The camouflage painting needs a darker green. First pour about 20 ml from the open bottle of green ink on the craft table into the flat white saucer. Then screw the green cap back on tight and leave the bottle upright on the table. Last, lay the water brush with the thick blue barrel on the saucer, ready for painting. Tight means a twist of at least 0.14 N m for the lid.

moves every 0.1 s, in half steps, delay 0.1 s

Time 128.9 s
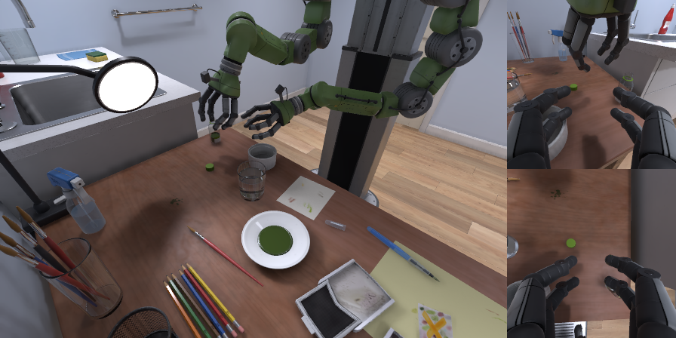C539 R469586414466592482426485566040t519472647i518528647m482528646r482472646e536550487 L495595426409526468467499594062t518539646i518461646m482461646r482539647e630581443

R492516457518486473500 L464528558498514501500e468506502
R493532459516486474500 L468524553500514500500
R492550461515486475500 L474518546501512502500
R492562466512488479500 L481514534501508502500
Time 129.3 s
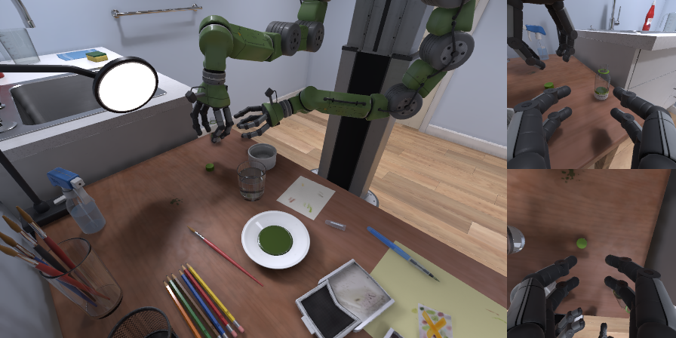C539 R468591407485599493418491557040t519472647i518528647m482528646r482472646e524539472 L488600437406525475475500597062t518539646i518461646m482461646r482539647e624582443

R495564471507490483500e459500453 L488510521498506501500e490500503
R497552479504492489500
R498532487502496495500
R500514496499498498500 L503498501
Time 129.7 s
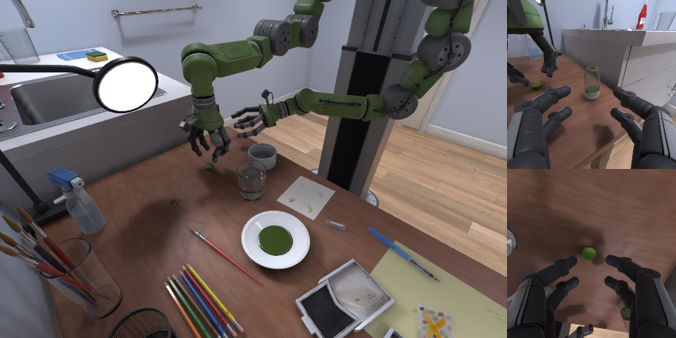C539 R466605400499600501413499550040t519472647i518528647m482528646r482472646e515537461 L485603441405524479479500598062t518539646i518461646m482461646r482539647e621583443

hold
hold
hold
R503502501t500502499i500498500m500498500r500502500
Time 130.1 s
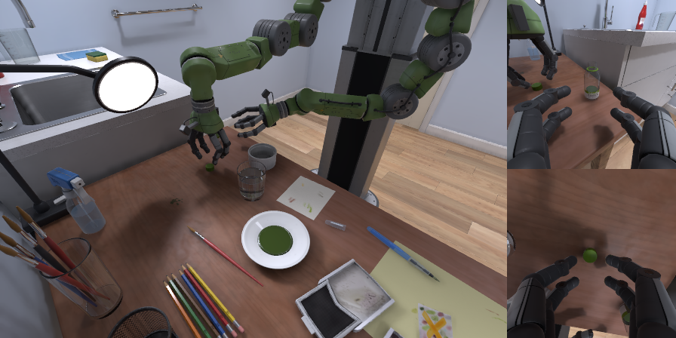C539 R466606400500600500413500549040t519472647i518528647m482528646r482472646e514537460 L485602441405524479479500598062t518539646i518461646m482461646r482539647e621583443

R505508502t500505499i500494499m500494499r500506499
R505518502t500503500i500498500m500498500r500502500
R505524502t500504499i500493499m500494499r500506499
R505524502500502500500t500512497i500483495m500484495r500516495
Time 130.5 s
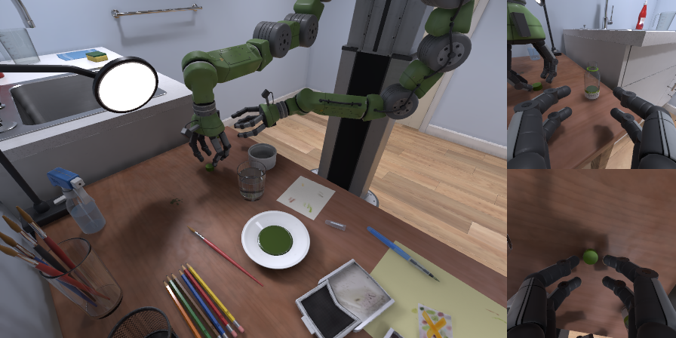C539 R467609400500600500413500550033t519475646i518525646m482524646r482476646e515538461 L485602441405525479479500598062t518539646i518461646m482461646r482539647e621583443

R504522503t500500501i500500501m500501500r500499500
R503516501m500505502r500495502
R504512503t500493502i500510503m500509503r500491503
R501506502t500497500
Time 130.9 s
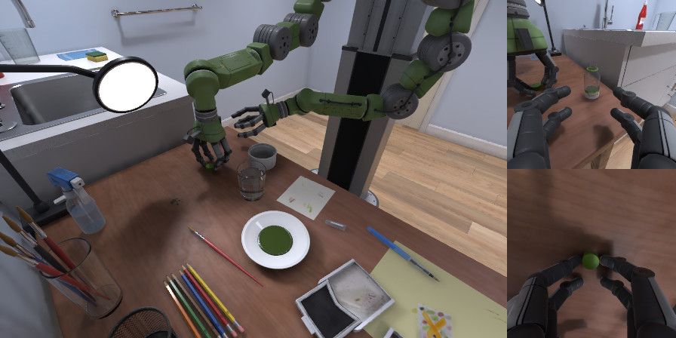C539 R467614400500600500414500550029t519477647i518522647m482522646r482478646e515540460 L485602441405525479479500598062t518539646i518461646m482461646r482539647e621582443

Ri500502500
hold
Rr500499500
Rt500503500i500498500m500497500r500502500 Lt500497500i500503500m500503500r500497500
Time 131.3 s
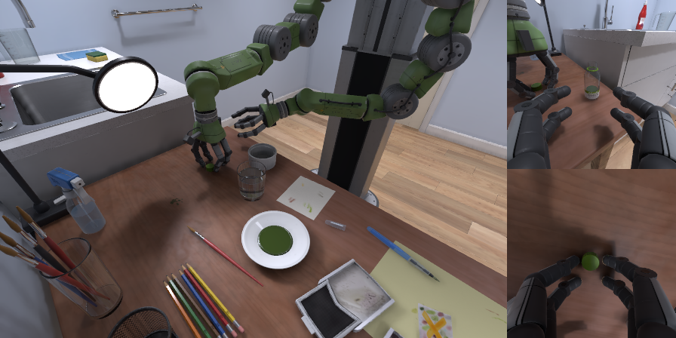C539 R467614400500600500414500550033t518475647i518524647m482524646r482476646e515540460 L485602441405525479479500598062t518539646i518461646m482461646r482539647e621583443

Rt500505500i500495500m500495500r500505500 L494500501i500505500m500505500r500495500
R504502503500498500500t500505500 L486502498t500491499i500513498m500513498r500487498
Rt500505500i500495500m500495500r500505500 L473504495t500498500i500503500m500503500r500496500
Rt500505500i500495500m500495500r500505500 L462508494t500499500r500501500
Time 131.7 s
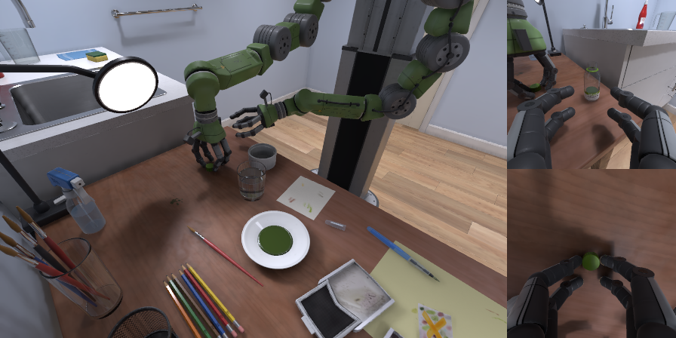C539 R467614400500600500413500550024t518480647i518520647m482520646r482480646e515540460 L483603441405524479479500598048t518533646i518469645m482469645r482531646e619583444

Rt500502500i500498500m500495500 L452512492r500504501
Rt500499500i500499500m500495500r500505500 L448512490501502502500
Rm500495500r500505500 L450512489
Rm500495500r500505500 L456510492502500499500
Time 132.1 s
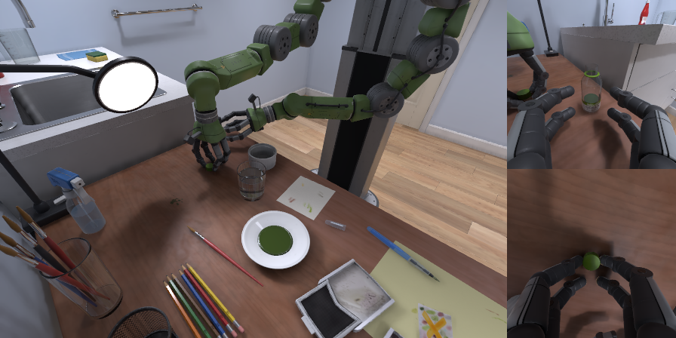C539 R467614400500600500413500550023t518481647i518520647m482514647r482485646e515541461 L472606439405524480480500598051t518534646i518467646m482467646r482534647e609582444

Rm500495500r500505500 L468508493
Rm500495500r500505500 L478504495t500498500i500502500m500502500r500497500
Rm500495500r500505500 L488502497t500496500i500504500m500504500r500495500
Rm500495500r500505500 Lt500496500i500504500m500504500r500495500
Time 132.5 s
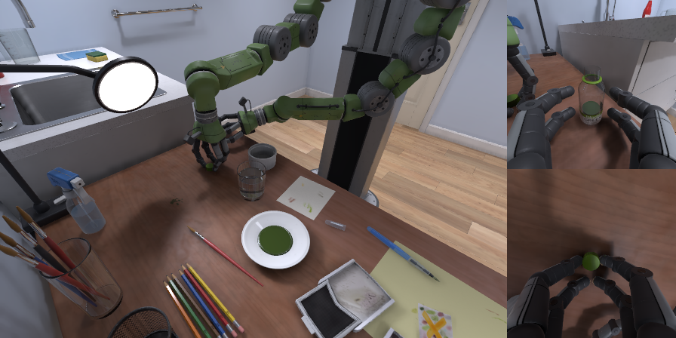C539 R467614400500600500413500550023t518480647i518520647m482509647r482490647e515541461 L465607438405524480479499598050t518533646i518467646m482467646r482533647e601581445

Rm500496500r500505500 Lt500496500i500505500m500505500r500495500
Rt500512496i500483494m500486493r500514493 Lt500496500i500504500m500504500r500495500
Rt500523490i500468485m500472482r500528482 Lt500496500i500504500m500504500r500495500
Rt500530484i500459475m500462471r500537471 Lt500496500i500504500m500504500r500495500
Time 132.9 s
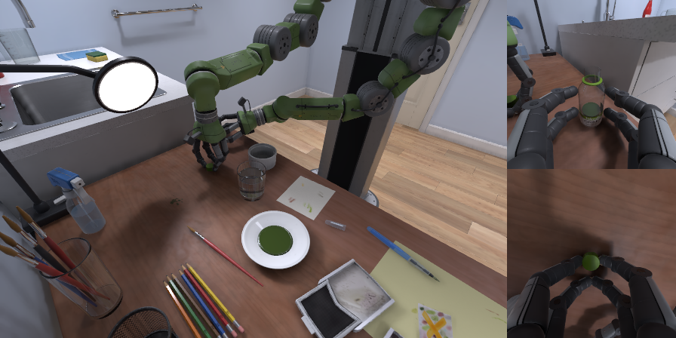C539 R467614400500600500413500550021t518481647i518518647m482506647r482494647e515540461 L465607437405524480479499598040t518528646i518472646m482472646r482528647e601580445

Lt500496500i500504500m500504500r500495500
Rt500530484r500536473 Lt500496500i500504500m500499500r500499500
Rt500529485 Lt500498499i500504499m500504499r500495498
Lt500492497i500514496m500515496r500485495
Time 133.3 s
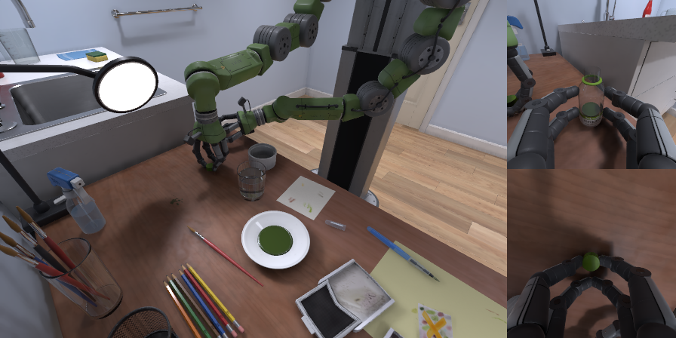C539 R467614400500600500413500549018t518483646i518517646m482505645r482495645e515541461 L465607437405524480479499598034t518524647i518475647m482473647r482525647e601580445

Lt500486495i500523492m500524492r500477491
Lt500484494i500525490m500526490r500475490
Lt500484495i500523491
Lm500524491
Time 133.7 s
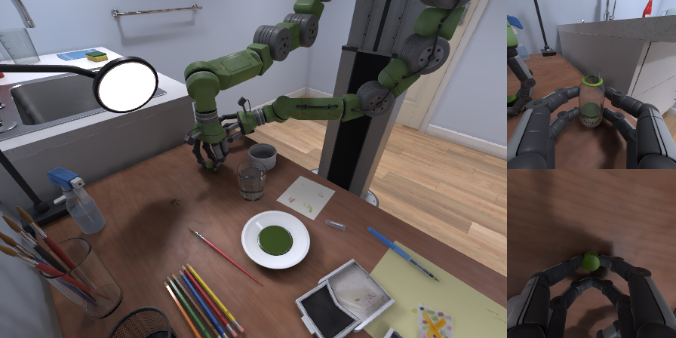C539 R467614400500600500413500549018t518483646i518517646m482505645r482495645e515541461 L465607437405524480479499598030t518523646i518477646m482476646r482523646e601580445

hold
R502494504
R503488505 L500500500
R501472511
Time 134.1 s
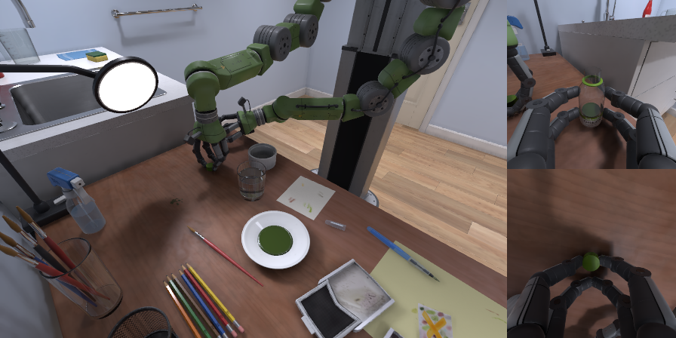C539 R467613400500600500413500550018t518483646i518517646m482505645r482495645e515541461 L465607437405524480479499598030t518523646i518477646m482476646r482523646e601580445

R501460520
R501448533 L503500501
R501444548
R500440564500498500500
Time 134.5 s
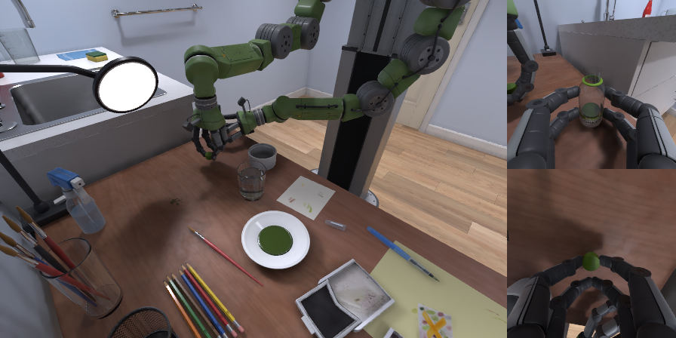C539 R467604406499600499413500550018t518483646i518517646m482505645r482495645e516540465 L465607437405524480479499598030t518523646i518477646m482476646r482523646e600580445

R500438578
R498436588502498499500
R498438588504496498500
R497452586504492498500
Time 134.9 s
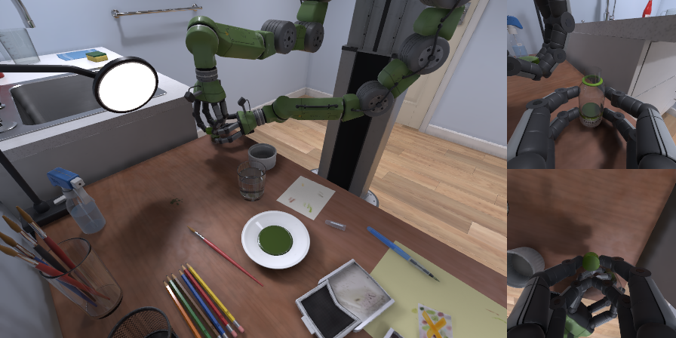C539 R467591422499600499412500548018t518483646i518517646m482505645r482495645e520539476 L465607437405524480479499598030t518523646i518477646m482476646r482523646e600580445

R497466581502490499500
R498484568502488499500
R499498552502488499500
R500506531502490499500e502512513 Le498498501
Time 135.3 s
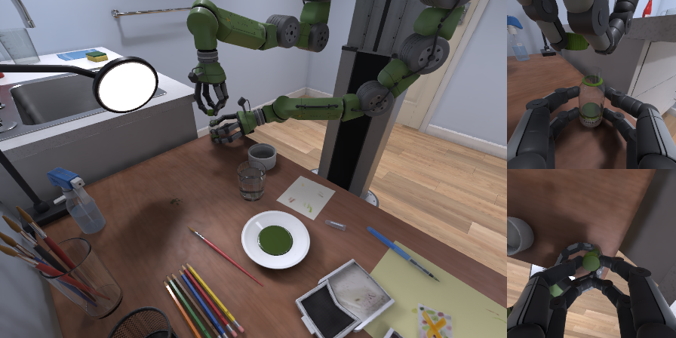C539 R466585438499600499409500541018t518483646i518517646m482505645r482495645e524536487 L465607438405524480479499598030t518523646i518477646m482476646r482523646e600580445

R500508513502492499500e497512504
Re496506497
R501502502502498499500
R503500501
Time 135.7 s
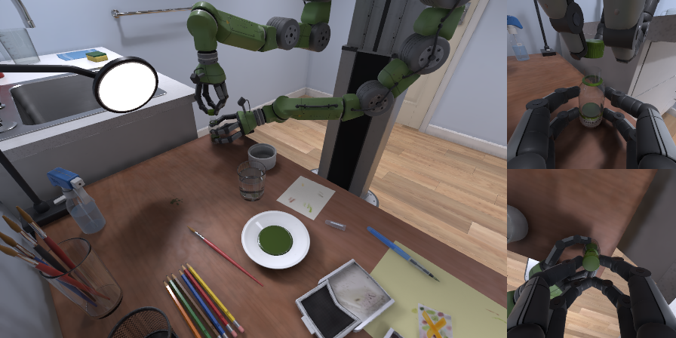C539 R465587441500600500407500537018t518483646i518517646m482505645r482495645e525538489 L465607437405524480479499598030t518523646i518477646m482476646r482523646e600580445

hold
hold
hold
hold
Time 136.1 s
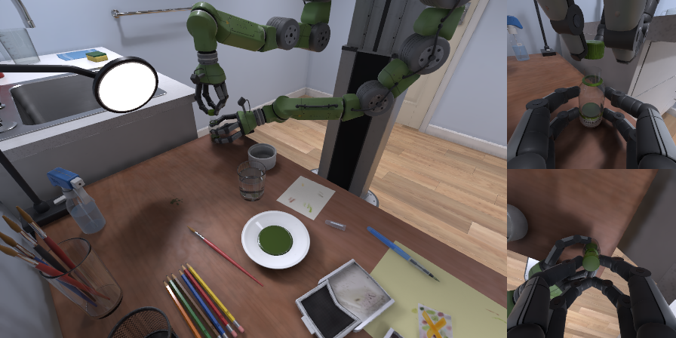C539 R465587441500600500407500536018t518483646i518517646m482505645r482495645e525538489 L465607437405524480479499598030t518523646i518477646m482476646r482523646e600580445

R504500498
hold
hold
hold
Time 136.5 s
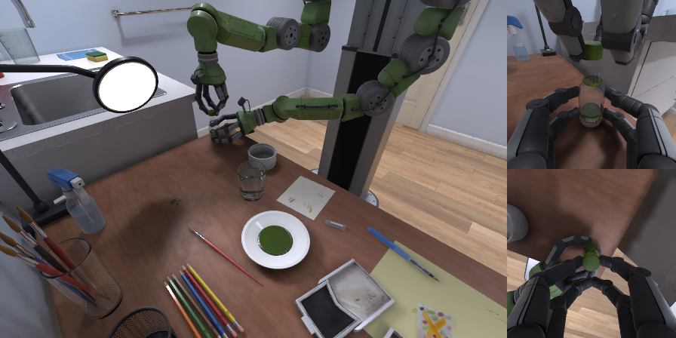C539 R466587441500600500407500536018t518483646i518517646m482505645r482495645e525538488 L465607437405524480479499598030t518523646i518477646m482476646r482523646e600580445

R503502501
R503506501 Lr500476492
R504512503
R502516504
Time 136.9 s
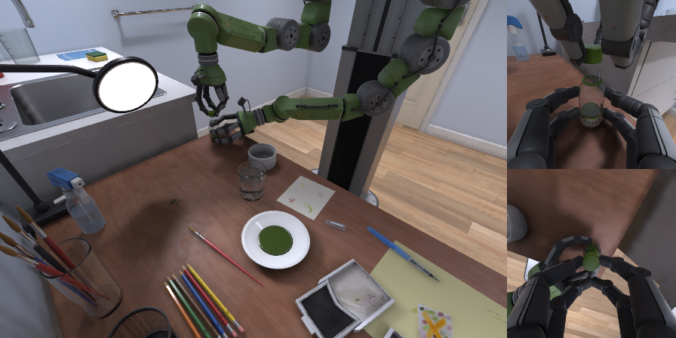C539 R466588441500600500407500536018t518483646i518517646m482505645r482495645e525539489 L465607437405524480479499598030t518523646i518477646m482476646r482523646e600580445

R501516502
R502514499
R502510499
R503508501500504500500
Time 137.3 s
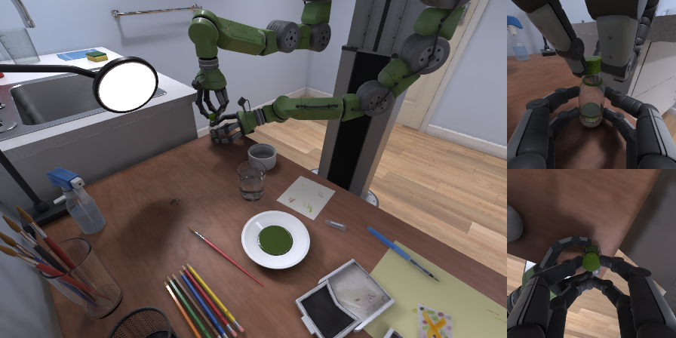C539 R466592441500600500407500536018t518483646i518517646m482505645r482495645e525541489 L465607438405524480479499598030t518523646i518477646m482476646r482523646e600580445

R504504500498524501500 L501500502500498500500
R509500496498550501500 L501500502500496500500
R512500492500580500500 L503500501500494500500
R513500489500602500500 L501500502500494500500
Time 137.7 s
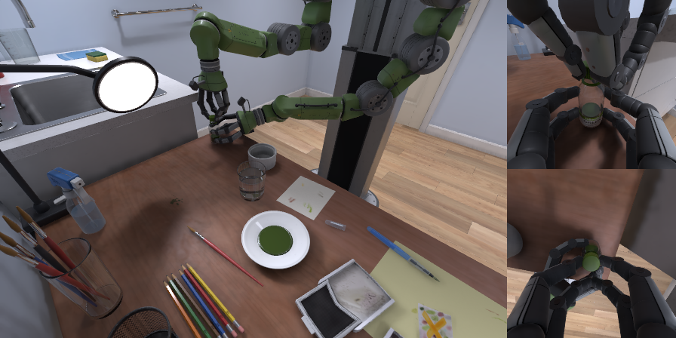C539 R467593441500600499419500559018t518483646i518517646m482505645r482495645e526543489 L465607437406525478477499597030t519522646i518477646m482476646r482523646e600580445

R510500488500610500500 L501500502500492500500
R508500485499610498500 L501500502498492501500
R504500485499612498500 L501500502498492501500
R502500486500612500500 L502500504500492500500
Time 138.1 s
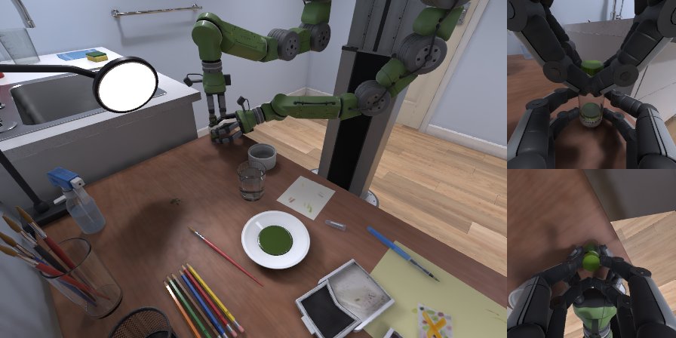C539 R468593438500600500487500599018t518483646i518517646m482505645r482495645e526547488 L465607437407525473472499596030t519522646i518477646m482476646r482523646e599580446

R499500485500612500500 L502500504500492500500
R496500487500612500500 L503500501498492501500
R492500488500612500500 L501500502498492501500
R491500491498612501500 L501500502500492500500
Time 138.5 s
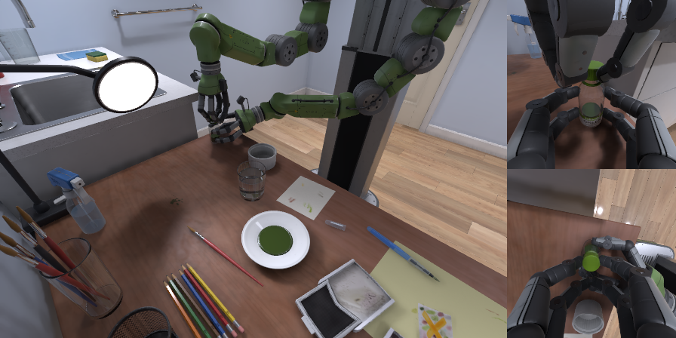C539 R467593435500600500565500576018t518483646i518517646m482505645r482495645e523551485 L465607437409525468467500594030t519522646i518477646m482476646r482523646e598580447

R489500492498612501500e487508491 L501500502500492500500e495496503
R488500495499610498500e493498495 L502500504500492500500e490498507
R488500499499610498500 L502500504500490500500
R487500502500612500500 L501500502498492501500i500524491m500525490
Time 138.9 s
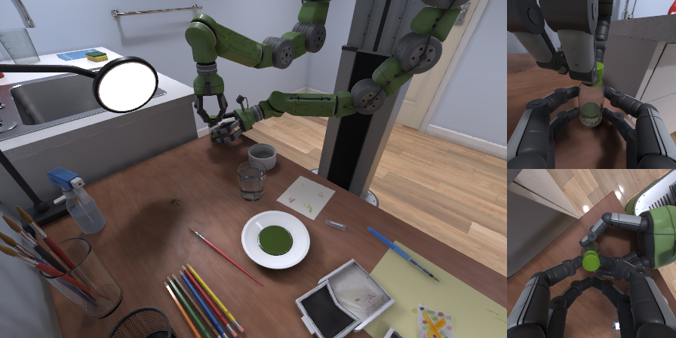C539 R465593433499600500599501514018t518483646i518517646m482505645r482495645e521552482 L465607438410525463462499592030t519522646i518477646m482476646r482523646e596580448

R487500504500612500500e490502498 L501500502498492501500
R488500508498612501500e492498502 L501500502501492502500e491492504
R492500511498612501500e493502504 L501500502500492500500
R495500512499608498500e495502504 L502500504500492500500
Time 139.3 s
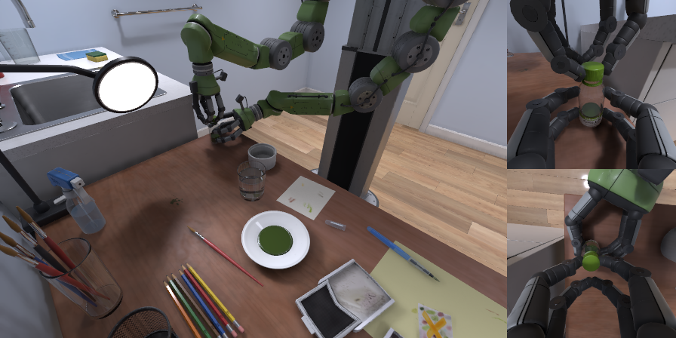C539 R462593434499600500577501436018t518483646i518517646m482505645r482495645e519553482 L465607438413525458457499590030t519522646i518477646m482476646r482523646e594579449

R496500511499592498500e495504504 L501500502500492500500e493496504
R499500507500568500500e499502503 L501500502e491498504
R500500504500538500500 Le495500503
L501500502498498501500
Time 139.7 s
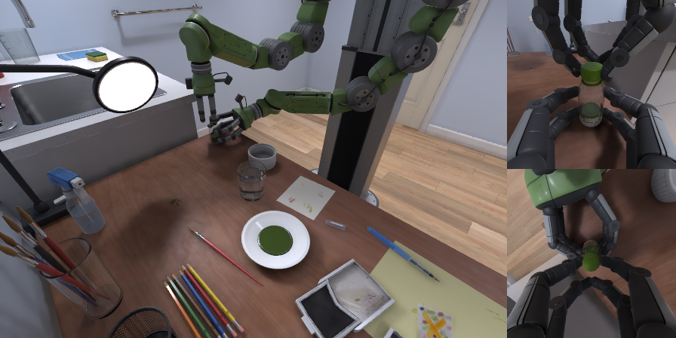C539 R460593437500600500518500402018t518483646i518517646m482505645r482495645e518554483 L465607438415525454452499588030t519522646i518477646m482476646r482523646e592578450

hold
hold
R502500504498524501500
R503500505498550501500e504502503
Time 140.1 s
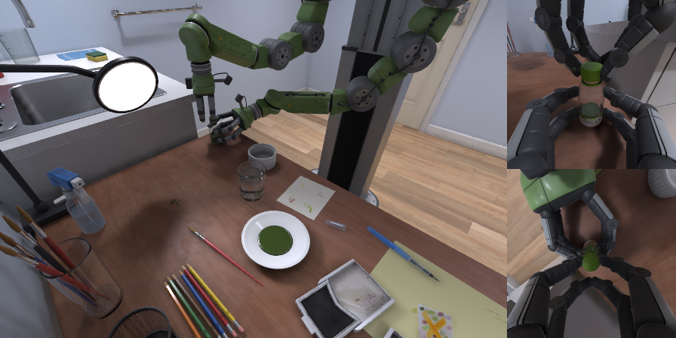C539 R460593437500600500513500401018t518483646i518517646m482505645r482495645e518554483 L465607438415525453451500587030t519522646i518477646m482476646r482523646e592578450

R504500509500578500500e505496506 Le500500500
R506500513500598500500e507496510
R509500514500606500500e508502507
R512500510500608500500e509502509
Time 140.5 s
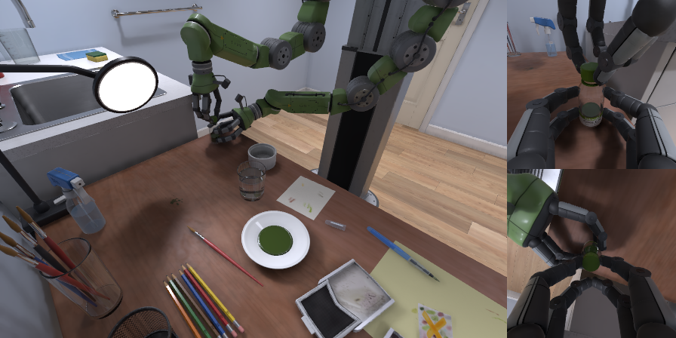C539 R461593439500600500454499411018t518483646i518517646m482505645r482495645e519554485 L465607438415525453451500587030t519522646i518477646m482476646r482523646e592578450

R513500509500608500500e510504506
R515500508500606500500e510502506
R515500504500596500500e509504505 Le500506500
R514500502500582500500e506506504
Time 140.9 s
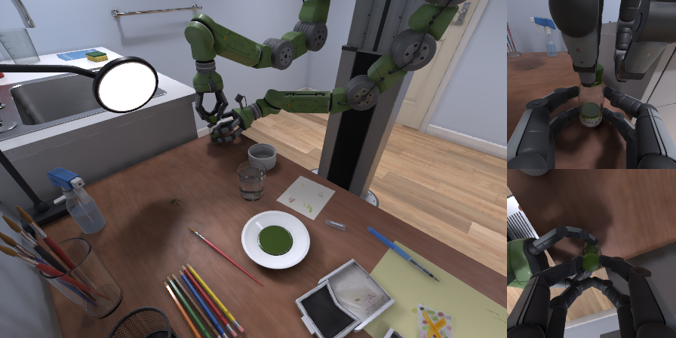C539 R463593441499600500405499470018t518483646i518517646m482505645r482495645e521554486 L465607438415525453451500587030t519522646i518477646m482476646r482523646e592577450

R511500499500568500500e502512499 Le498504501
R508500498500556500500 L503500501500500500500
R506500499500542500500t501525487i499464479m500466476r500533477
R507500501500530500500t501528485i499461476m500463472r500536473
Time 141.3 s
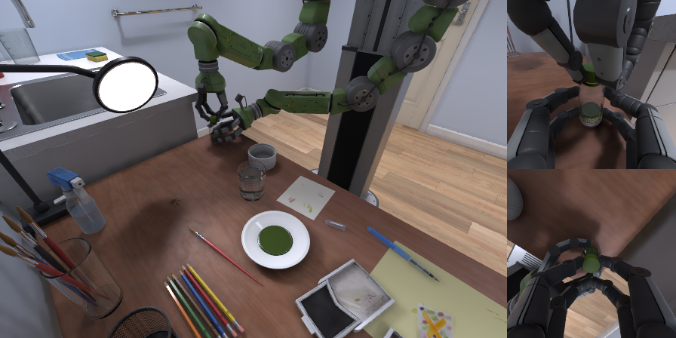C539 R465594441499600500401499516017t518483646i518516645m482505645r482495645e522556487 L465607438415525453452500588029t519522646i518477646m482476646r482523646e592578450

R505498502500516500500i499461476
Ri499461476
R502500499i499461476
R502500499500502500500
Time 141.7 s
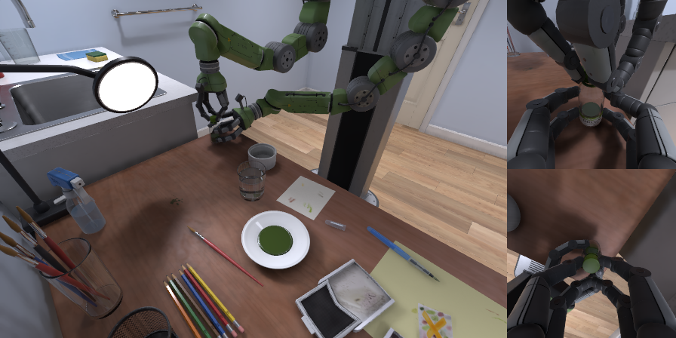C539 R465593441499600500403499526016t518483646i518516645m482505645r482496645e523557487 L465607438415525454452500588029t518522646i518477646m482476646r482522646e592578450

hold
Lt500486495i500522492m500522492r500479493
Lt500495500i500514497m500516496r500487498
Ri499461476 Lt500515505i500491505m500494504r500507504
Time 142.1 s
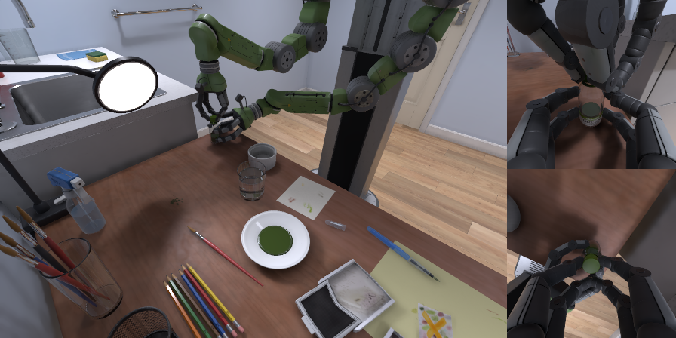C539 R465593441499600500404499526016t518483646i518516645m482505645r482496645e522557487 L465607438415525454452500588029t519522646i518477646m482476646r482523646e592578450

Ri499461476 Lt500535504i500465504m500471504r500531504
Ri499461476 L499500498t500546500i500457501m500456501r500549499
Ri499461476 Lt500535497i500463497m500459497
Rm500464472r500535473 Li500477495m500474495r500525495
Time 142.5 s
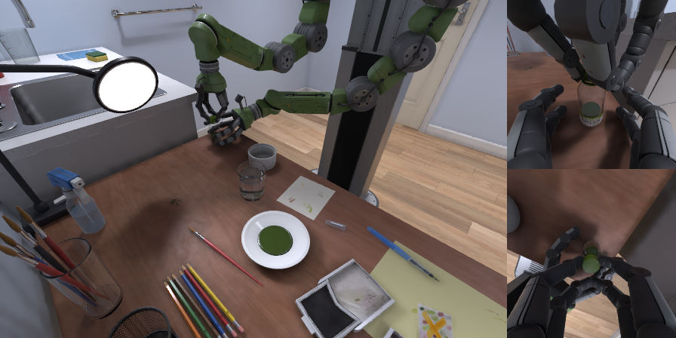C539 R465594441499600500404499527016t519484646i518516645m482505645r482496645e522557487 L465608438415525453452500588103t519561650i518443651m482444651r482558650e592578450

Rm500465472r500534473 Lt500507498
Lt500505498i500494498
Rm500466473r500533473
Rt500519492i500473487m500477485r500522485 Lt500494500i500503500m500503500r500496500
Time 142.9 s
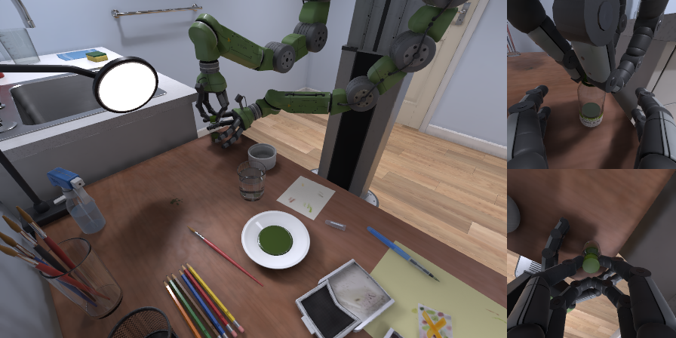C539 R465594441499600500404499527016t519484646i518516645m482504645r482495645e522557487 L465608438415525453452500587126t519574647i518427647m482427647r482573646e592578450

R503498501500498500500t500506498i500492497m500494497r500506497 L503496501t500486500i500509500m500509500r500490500
Rt500499500i500500501m500502501r500499501 L505496502i500512500m500512500r500488500
Rt500499500i500501500m500502501r500499501 Lt500491500i500511500m500511500r500488500
Rt500498500i500501500m500502500r500498500 Lt500494500i500511500m500511500r500488500
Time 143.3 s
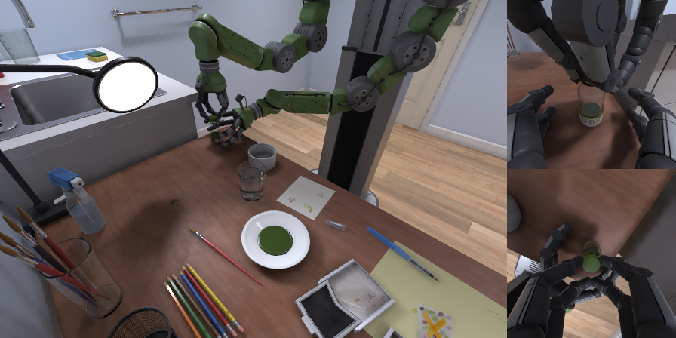C539 R465593441499600500403499526020t519482646i518518646m482507645r482493645e523557487 L465608438415525453452500588108t519561647i518437647m482437647r482562647e592578450

Rt500498500i500501500m500502500r500498500 Li500511500m500511500r500488500
Rt500494500i500505500m500508500r500492500 L503496501t500495500i500511500m500511500r500488500
R502498499t500490500i500511500m500517501r500484501 L509494505t500494500i500511500m500511500r500488497
Rt500493500i500509500m500516501r500484501 L520490510t500493500i500511495m500511495r500488492
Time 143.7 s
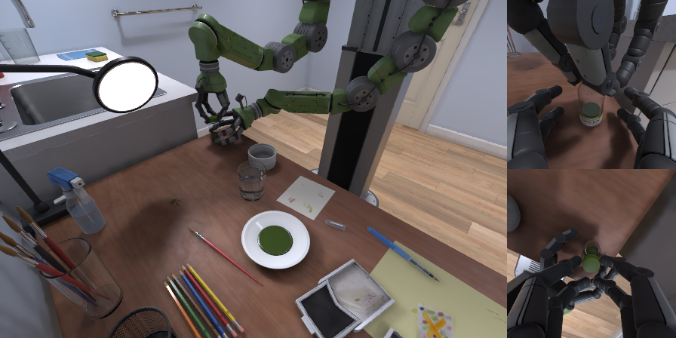C539 R465594441499600500403499526028t519477646i518521646m482511646r482488645e523557487 L465607438415525453452500587089t519555647i518450647m482450647r482548646e592578450

R503492501t500497500i500505500 L539482516t500492500i500511491m500512491r500487487
R503484501t500502500i500499500 L553474518502498499500t500491498i500512485m500512485r500488487
R501474502m500502500 L565462510506494499500t500491494i500511488m500511488r500490491
R498466505 L570454497511490499500t500491491i500510492m500510492r500490496
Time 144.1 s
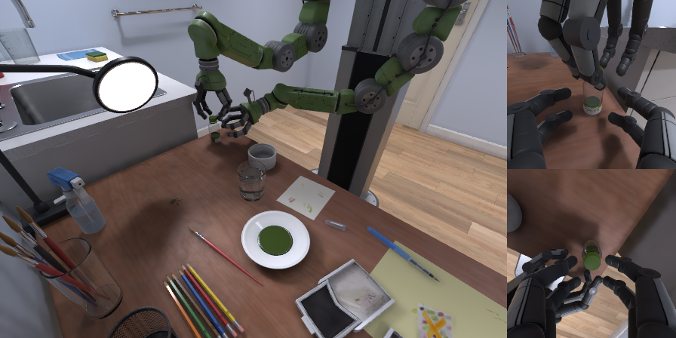C539 R465592441499600500403499526039t519473646i518528646m482525647r482475646e522556487 L474603442416526453451499587062t519544646i518466635m482466635r482531633e599580450

R489456514m500501500 L572448478514486497500t500491488i500510497m500510497r500494499
R483452520 L567446460518482496500t500489489i500506499m500506499r500495500
R478458524 L565456446520478495500t500490493i500505500m500505500r500495500
R477466527 L562468436522474494500t500492497i500504500m500505500
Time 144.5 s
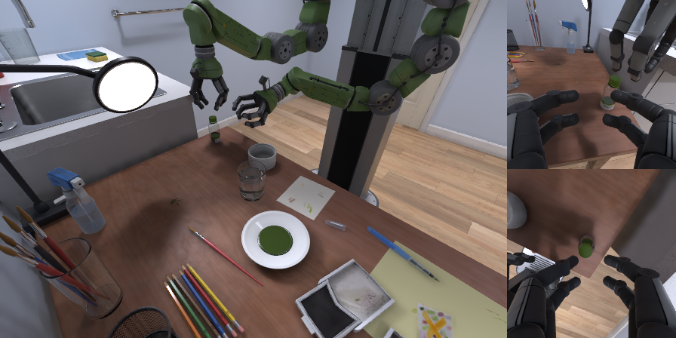C539 R462583444499600500403499526036t519474646i518526646m482526647r482474646e521549487 L489592436422534448442490581039t518531632i518476630m482476630r482523631e610581447

R483476520 L561480428526472494500t500493499m500504500
R490486512 L558490423526472494500t500494500
R498494505 L556496419526472494500
R501496502 L556496419526472494500t500501500i500501500r500499500
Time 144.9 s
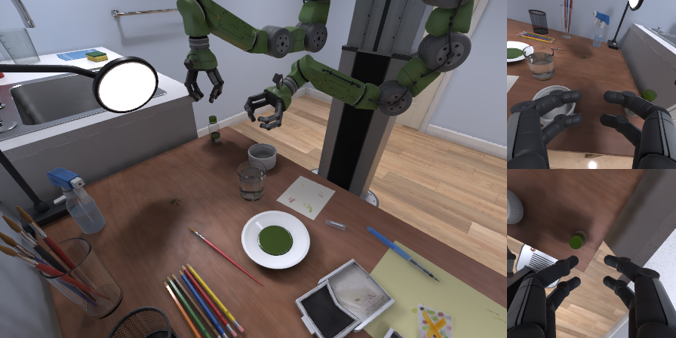C539 R459579448499600500403500526036t519474646i518526646m482526647r482474646e518545488 L501589421434547442428479566027t518522631i518479630m482480630r482520631e616580444

L556496419526472494500t500499498i500506498m500505498r500495498
L557498421527472491500t500498499i500501500m500500501r500500501
L557498421527472491500t500497499i500503499m500503499r500497499
L556496419525472492500t500499501i500498501m500498501r500502501
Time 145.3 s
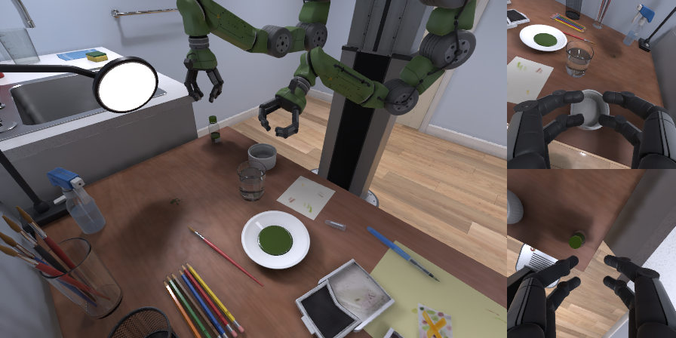C539 R458579448499600500403499526036t519474646i518526646m482526647r482474646e518544488 L514590403448562442415472546022t518521630i518482630m482482630r482518630e618578443

L556496419526472494500i500498501r500502500
L557498421526474494500
L557498421525474492500
L556498419525472492500
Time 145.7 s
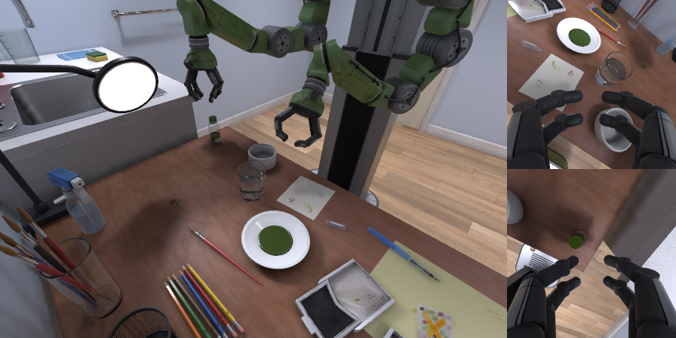C539 R458579448499600500403499526036t519474646i518526646m482526647r482474646e518544488 L524590388460574446408469526023t518520630i518481630m482481630r482519630e617576441

L557502421525472492500m500499500
L558506423525474492500
L561510424525474492500
L561512424526474494500
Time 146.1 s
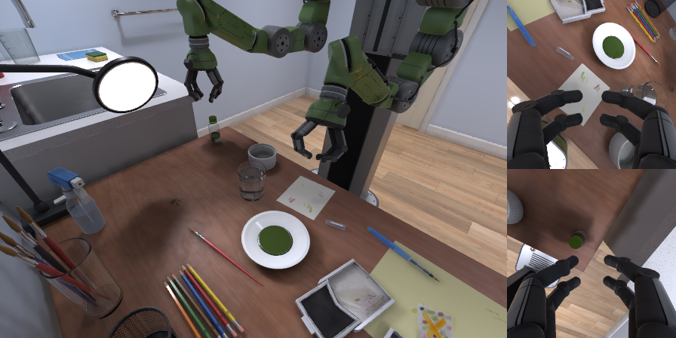C539 R458579448499600500403499526036t519474646i518526646m482526647r482474646e518544488 L538591369476587457404472499024t518520631i518480631m482480630r482520630e611573435

L562516423526474494500
L562518423525472492500
L561518424525472492500
L561516424525474492500
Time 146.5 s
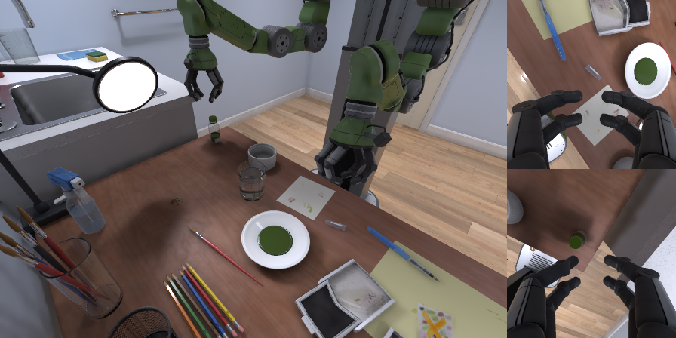C539 R459578448499600500403499526036t519474646i518526646m482526647r482474646e518544488 L552595353487595471405480475024t518520631i518480631m482480630r482520630e607569424

L562516423525474492500
L563516425525474492500
L559520429523476493500
L553522436520478495500
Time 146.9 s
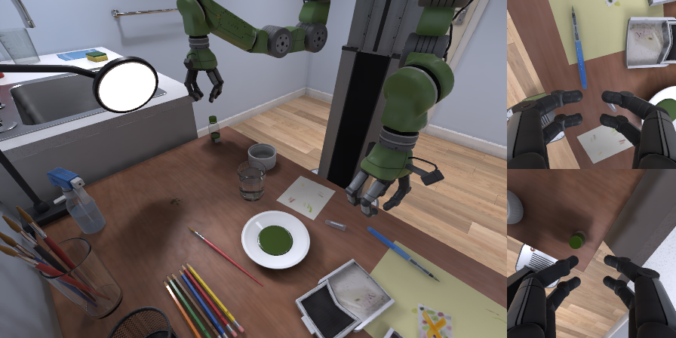C539 R459578448499600500403499526036t519474646i518526646m482526647r482474646e518544489 L565599337497599489412492454024t518520631i518480631m482480630r482520630e604562409

L541524451516484497500
L527526469510490497500
L514522484504494498500
L505514497
